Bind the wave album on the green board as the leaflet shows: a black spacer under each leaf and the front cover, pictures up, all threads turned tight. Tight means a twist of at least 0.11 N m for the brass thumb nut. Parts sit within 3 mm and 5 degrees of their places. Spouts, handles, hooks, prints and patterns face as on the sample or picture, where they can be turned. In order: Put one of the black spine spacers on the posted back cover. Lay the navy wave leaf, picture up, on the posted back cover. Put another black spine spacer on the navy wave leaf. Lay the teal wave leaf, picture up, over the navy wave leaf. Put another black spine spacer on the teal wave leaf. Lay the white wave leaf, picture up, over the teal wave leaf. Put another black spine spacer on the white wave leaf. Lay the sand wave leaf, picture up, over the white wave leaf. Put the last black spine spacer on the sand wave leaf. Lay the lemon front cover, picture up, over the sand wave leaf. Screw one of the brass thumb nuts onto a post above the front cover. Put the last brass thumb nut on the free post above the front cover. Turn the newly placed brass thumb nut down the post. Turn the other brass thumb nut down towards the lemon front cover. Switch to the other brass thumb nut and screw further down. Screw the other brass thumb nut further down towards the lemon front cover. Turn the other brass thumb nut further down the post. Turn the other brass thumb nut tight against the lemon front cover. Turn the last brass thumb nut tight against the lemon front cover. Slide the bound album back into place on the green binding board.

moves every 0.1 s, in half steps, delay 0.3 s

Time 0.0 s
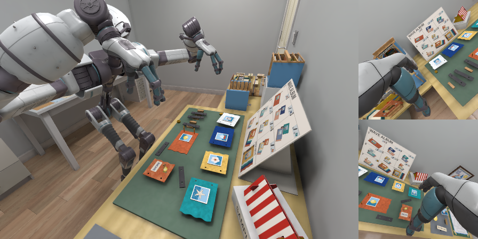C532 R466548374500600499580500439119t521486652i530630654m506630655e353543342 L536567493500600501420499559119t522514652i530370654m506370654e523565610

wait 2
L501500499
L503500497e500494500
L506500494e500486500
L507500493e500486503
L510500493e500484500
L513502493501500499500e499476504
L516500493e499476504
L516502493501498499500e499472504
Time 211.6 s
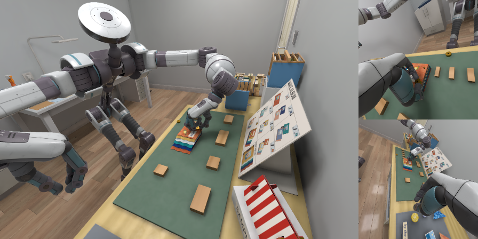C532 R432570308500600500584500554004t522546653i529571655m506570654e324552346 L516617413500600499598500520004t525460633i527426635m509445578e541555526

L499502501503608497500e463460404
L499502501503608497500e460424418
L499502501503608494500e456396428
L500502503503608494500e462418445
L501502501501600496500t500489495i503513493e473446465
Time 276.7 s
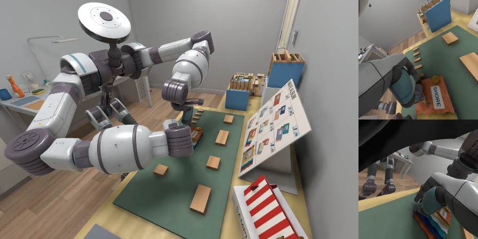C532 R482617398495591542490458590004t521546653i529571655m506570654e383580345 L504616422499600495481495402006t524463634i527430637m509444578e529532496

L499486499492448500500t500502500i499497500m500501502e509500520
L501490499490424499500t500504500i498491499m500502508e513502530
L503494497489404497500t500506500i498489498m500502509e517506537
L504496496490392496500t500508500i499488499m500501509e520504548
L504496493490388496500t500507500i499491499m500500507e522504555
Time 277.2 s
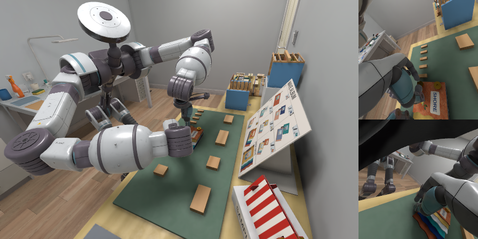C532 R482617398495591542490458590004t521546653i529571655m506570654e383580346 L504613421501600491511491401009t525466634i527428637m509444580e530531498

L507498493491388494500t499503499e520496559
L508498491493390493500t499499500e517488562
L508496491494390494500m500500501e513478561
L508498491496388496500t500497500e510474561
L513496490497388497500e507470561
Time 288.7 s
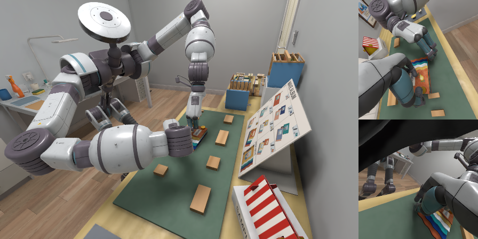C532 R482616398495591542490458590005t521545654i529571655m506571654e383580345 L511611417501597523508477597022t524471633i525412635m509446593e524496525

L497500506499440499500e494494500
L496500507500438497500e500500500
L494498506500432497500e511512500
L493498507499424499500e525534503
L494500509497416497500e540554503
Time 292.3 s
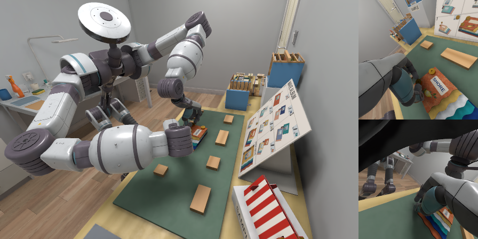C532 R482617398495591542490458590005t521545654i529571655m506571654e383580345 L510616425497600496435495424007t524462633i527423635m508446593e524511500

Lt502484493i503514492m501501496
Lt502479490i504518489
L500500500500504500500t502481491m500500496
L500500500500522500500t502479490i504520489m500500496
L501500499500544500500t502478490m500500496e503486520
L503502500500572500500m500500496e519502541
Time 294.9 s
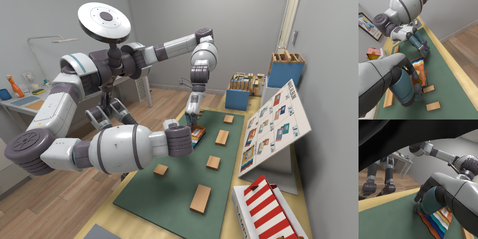C532 R482617398495591542490458590005t521545654i529571655m506571654e383580345 L510616423502600505530495595005t525461634i527427636m509444578e540534550

L496502501501594501500
L496502501501602501500e497534415
L494502500501606501500
L496502501503608500500e485512395
L496502501503610500500e481502397
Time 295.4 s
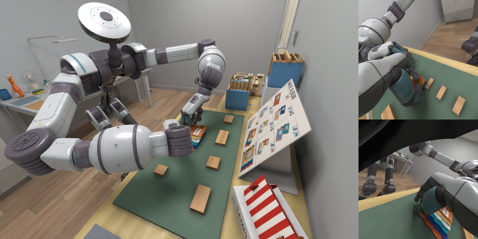C532 R482617398495591542490458590005t521545654i529571655m506571654e383580345 L510616422505600502584494555005t525460634i527427636m509444578e542548541

L497502503503610497500e477482398
L497504503503608497500e475478411
L500504503503608497500e474472421
L500504503503610497500e471448429
L500504503501610496500e469420441
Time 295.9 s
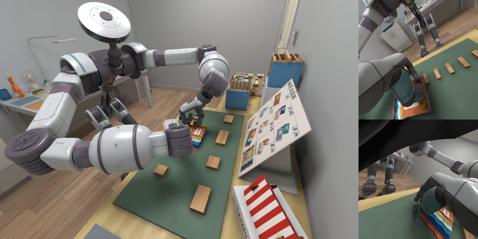C532 R482617398495591542490458590005t521545654i529571655m506571654e383580345 L508616423504600497593495464005t525460634i527427636m509444578e539550517

L500504503501610496500e470420453
L500504503503602497500e472426466
L503504503503582497500e480446480
L501504501501556499500
L501504501500528497500
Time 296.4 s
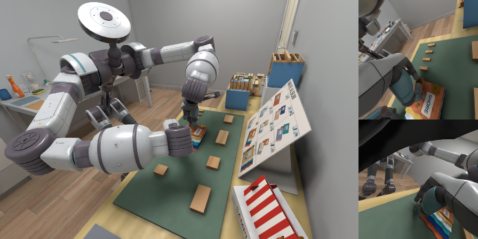C532 R482616398495591542489458590005t521545654i529571655m506571654e383580345 L508616424501600494524494403004t526460634i527427636m509444578e533537502

hold
hold
hold
L503502500t500487494i503514493
L503500500t500498499i501503499
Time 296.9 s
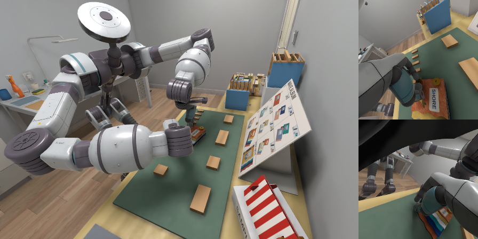C532 R482617398495591542490458590005t521546654i529571655m506571654e383580345 L508616424499600495481495402004t526460633i527427636m509444578e530530499

L503494500t500501500i500499500
L503488500500500500500
L501486501t500501500i499498500
L500488500t500502500i499497500m500501502
L500492500t499505500i499493500m500501507
Lt499508500i499491499
Lt499509500i499490499m500500507
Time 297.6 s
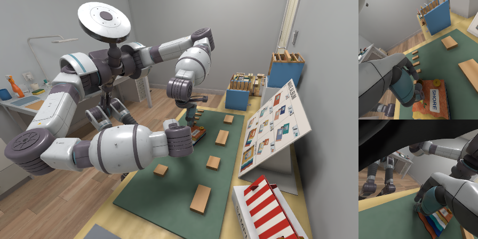C532 R482616398495591542490458590005t521546654i529571655m506571654e383580345 L508614424499600495481495402006t526461634i527426636m509444578e530529500

Lt499506500m500500507
Lt499502500m500500506
L500500500500496500500m500500504
R496494501500502500500 L500500500496478501500m500500502e503498508
R490486507500506500500 L500498500492456500500
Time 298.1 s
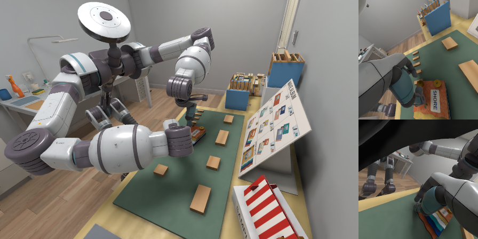C532 R482617398495591542490458590005t521546654i529571655m506571654e383580345 L508613424499600495481495402021t525471633i525414635m509445588e530528500

R480470511500514500500 L499496499490426499500e511508523
R473460519500518500500 L497496497490406499500e514510531
R475464523500520500500 L497496497490394499500e517506542
R482482527500520500500 L499500499489390497500e520504554
R503502523 L501494496490390493500
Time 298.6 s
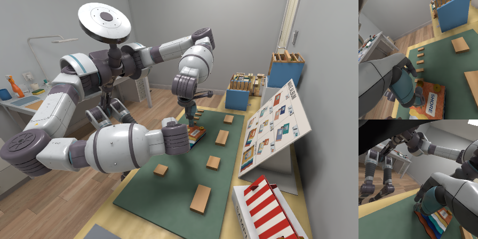C532 R481614399497591542494458590005t521546654i529571655m506571654e379579344 L508613424502600490510490401021t524471633i525413635m509445592e531529502

R517526520 L500498497493392493500e516492558
R523538514 L501500496494392494500e513484561
R524532507 L504500496496390496500e510476564
R521522498 L503498497496390499500e507474561
R518516496 L503500497497392500500e505472561
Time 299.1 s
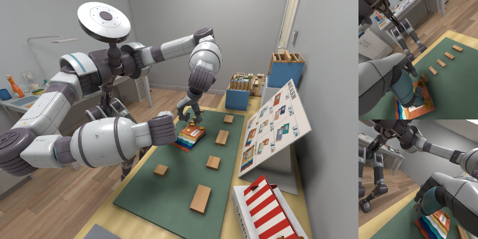C532 R479611405502591542505458591005t521546654i529571655m506571654e371578343 L508612423518598491585480451021t524471633i525413635m509445592e535529514

R513506493 L506500497497392500500e499462558
R508504494 L504500499497392500500e490446552
Rm500502501 L504498499497396500500e482432541
Rm500503502 L501498499497400500500
Rm500501501 L503500500499406499500e460408509
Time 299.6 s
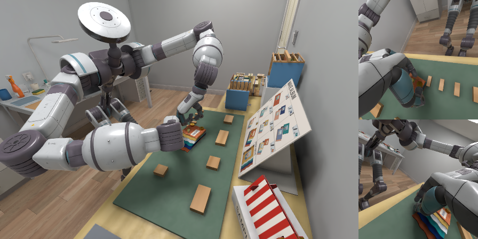C532 R484616405502591542505458590003t521546654i529571655m506568653e376581344 L510612423521597511588476541021t524471633i526414635m509445592e536521528

L503502503499412499500e446394492
L503502503499418499500e431384473
L503502503499426499500
L503500503499434499500e446428472
L504500504500440497500e474466489
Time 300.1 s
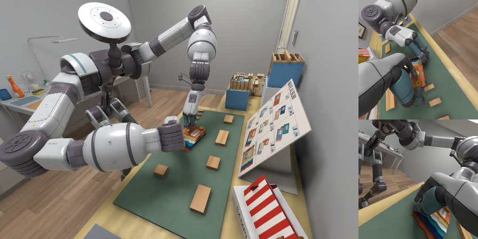C532 R484617405502591542505458590004t522546654i529571655m506571655e377581344 L510612423506597522527477594021t524471633i525413635m509445592e528500532

L506502506500438497500e494492497
L504502504500432497500e506506500
L500500503499428499500e518524504
L499498501497424497500e531546505
L500500503497416497500e542564505
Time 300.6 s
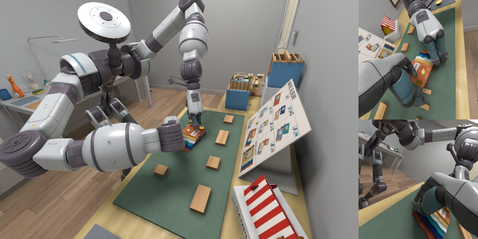C532 R484616404502591542505458591004t522546654i529571655m506571655e377581344 L510611424492597522470477592021t524471633i525413635m509445592e518486527

L501500504497406494500e549586493
L499502504497398492500e551600477
L496502504497394489500e546614456
L494504503500392489500
L494506503503390489500
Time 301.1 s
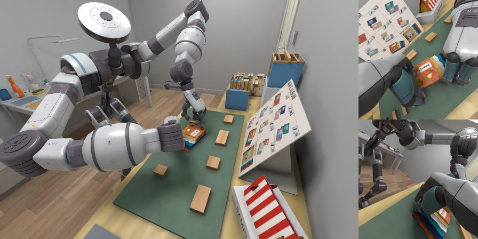C532 R484616404502591542505458591004t522546654i529571655m506571655e377581344 L510611424482598510416479550021t524471633i525413635m509445592e526498529

L490504501506392489500
L489504500507398490500e470502408
L493504499508416491500e466488421
L496504499510440493500
L497502500507470496500
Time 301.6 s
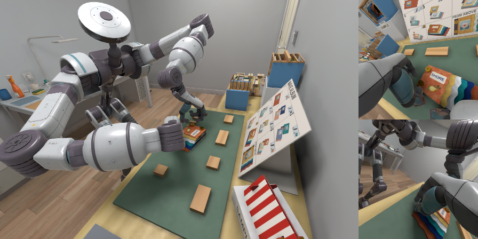C532 R484617404502591542505458591004t522546654i529571655m506571655e377580345 L509612425489599494409488461021t524471633i525413635m509445592e530514513

hold
hold
hold
L500506500t500497500i500502500
L503514500t500495500i500505500
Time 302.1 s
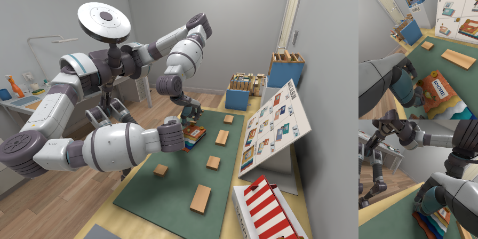C532 R484617404502591542505458591004t522546654i529571655m506571655e377581344 L509613424497600495435494424021t524471633i525413635m509445592e525513501

L503518500t500497500i500502500
L501516501t501496498i501504498m500500499
Lt500502500i500501500m500500501
Lt500499500i500502500
Lt500497499i501505499m500500499
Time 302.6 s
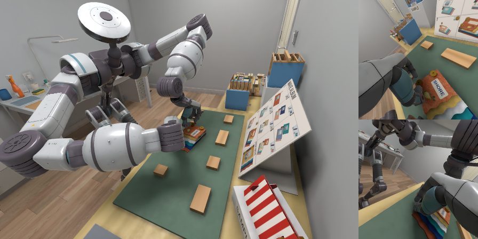C532 R484617404502591542505458591004t522546654i529571655m506571655e377581344 L509615424496600496435495425016t524467634i525416635m509445592e526514501

L500500500t499500500i500500501m499500500
Lt500499500i500501500
Lt500501501i500500501m500500501
Lt500496500i500504500
Lt500496500i500504500
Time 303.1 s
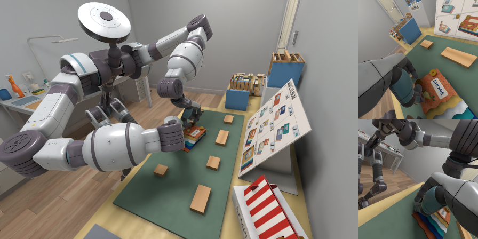C532 R484616404502591542505458591004t522546654i529571655m506571655e377581344 L509616425496600496435495425013t524465633i526419635m508445592e526515501

Lt500496500i501505500
Lt500501500i501505500
Lt500503500
Lt500500499i500501499
Lt501490496i501508495m500500497
Lt502482492i503515491m500501496
